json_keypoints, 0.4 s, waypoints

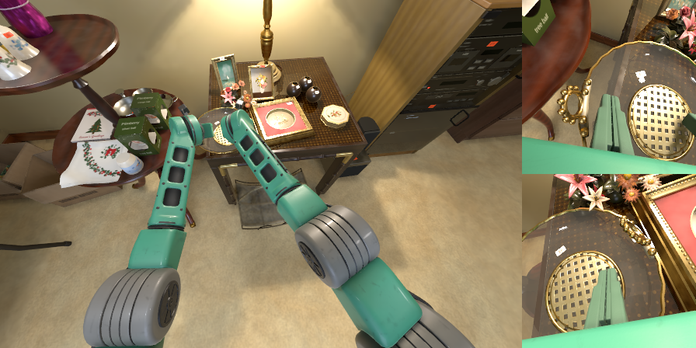R 790 -17 17, 67 0 -74, 0 -100 0, 0. L 785 126 30, 67 0 -75, 0 -100 0, 0. Base. Camera 264 -13 574, 47 -9 -88, -19 -98 0
{"right": {"points": [709.6, -16.9, 105.9, 790.2, -7.0, 17.0, 790.2, -27.0, 17.0]}, "left": {"points": [705.6, 125.5, 119.5, 785.5, 115.8, 29.9, 785.4, 135.8, 29.9]}, "base": [0.0, 0.0, 0.000]}

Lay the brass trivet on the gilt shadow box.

{"right": {"points": [707.1, -10.2, 112.5, 788.0, -0.1, 23.9, 788.2, -20.3, 24.1]}, "left": {"points": [705.2, 125.3, 118.2, 785.3, 115.4, 28.9, 785.2, 135.4, 28.8]}, "base": [-0.2, -0.1, 0.000]}
